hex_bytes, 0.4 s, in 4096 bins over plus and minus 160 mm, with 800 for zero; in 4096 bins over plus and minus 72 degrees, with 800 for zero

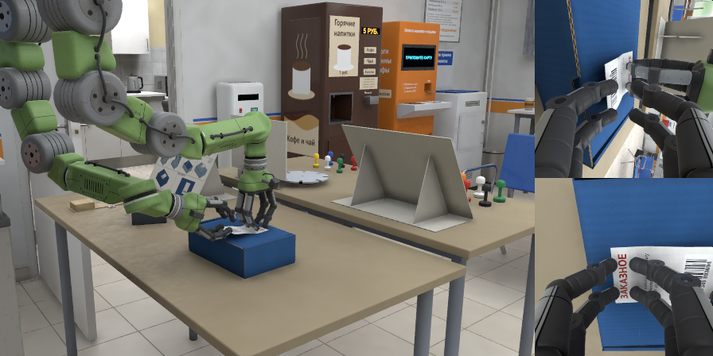R -30 418 1335, 1 100 1, -77 2 -63, 12, tips 18 -14 147, 18 14 147, -18 14 147, -18 -13 146. L -108 396 1269, 70 42 58, 33 -91 26, 12, tips 18 14 147, 18 -14 147, -18 -14 146, -18 14 147. Base. Camera 510, 0 22 98, 100 0 0

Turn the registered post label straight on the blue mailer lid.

800800800800800800E6980080080080080080080080080080080080085E7106DC800800800ECA8007F67FF80080E7FF8008058018007F4801800800800
